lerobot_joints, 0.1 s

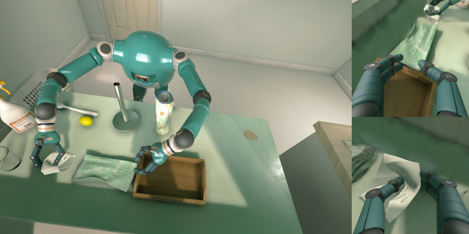R joints 91 64 -34 82 54 -61 98, 788 -279 779, 74 13 -66, 35 -91 22, 28, tips 0 -22 146, 12 23 147, -12 23 147. L joints 115 54 -52 52 -66 69 -140, 760 114 848, 28 -72 -63, -93 -36 -1, 31, tips 0 25 146, 12 -23 147, -12 -23 147. Torso joints 228. Camera 990 231 1511, -60 2 -80, -10 99 10
{"right_j1.pos": 91.2, "right_j2.pos": 63.8, "right_j3.pos": -34.2, "right_j4.pos": 82.3, "right_j5.pos": 54.4, "right_j6.pos": -61.1, "right_j7.pos": 98.2, "right_grip.pos": 22, "right_thumb_x.pos": 0.0, "right_thumb_y.pos": -21.9, "right_thumb_z.pos": 145.7, "right_index_x.pos": 11.5, "right_index_y.pos": 22.9, "right_index_z.pos": 146.6, "right_middle_x.pos": -11.5, "right_middle_y.pos": 22.9, "right_middle_z.pos": 146.6, "left_j1.pos": 115.1, "left_j2.pos": 54.3, "left_j3.pos": -51.6, "left_j4.pos": 52.1, "left_j5.pos": -66.3, "left_j6.pos": 69.0, "left_j7.pos": -139.8, "left_grip.pos": 24, "left_thumb_x.pos": 0.0, "left_thumb_y.pos": 24.8, "left_thumb_z.pos": 145.8, "left_index_x.pos": 11.5, "left_index_y.pos": -22.8, "left_index_z.pos": 146.6, "left_middle_x.pos": -11.5, "left_middle_y.pos": -23.0, "left_middle_z.pos": 146.8, "t1.pos": 228.3}

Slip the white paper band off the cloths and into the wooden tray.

{"right_j1.pos": 91.0, "right_j2.pos": 63.9, "right_j3.pos": -34.1, "right_j4.pos": 82.7, "right_j5.pos": 54.3, "right_j6.pos": -61.2, "right_j7.pos": 98.5, "right_grip.pos": 14, "right_thumb_x.pos": 0.0, "right_thumb_y.pos": -15.9, "right_thumb_z.pos": 145.7, "right_index_x.pos": 11.5, "right_index_y.pos": 17.9, "right_index_z.pos": 146.6, "right_middle_x.pos": -11.5, "right_middle_y.pos": 17.9, "right_middle_z.pos": 146.6, "left_j1.pos": 115.2, "left_j2.pos": 54.2, "left_j3.pos": -51.5, "left_j4.pos": 51.7, "left_j5.pos": -66.1, "left_j6.pos": 69.3, "left_j7.pos": -139.8, "left_grip.pos": 24, "left_thumb_x.pos": 0.0, "left_thumb_y.pos": 24.5, "left_thumb_z.pos": 145.8, "left_index_x.pos": 11.5, "left_index_y.pos": -22.9, "left_index_z.pos": 146.5, "left_middle_x.pos": -11.5, "left_middle_y.pos": -23.4, "left_middle_z.pos": 146.9, "t1.pos": 228.3}
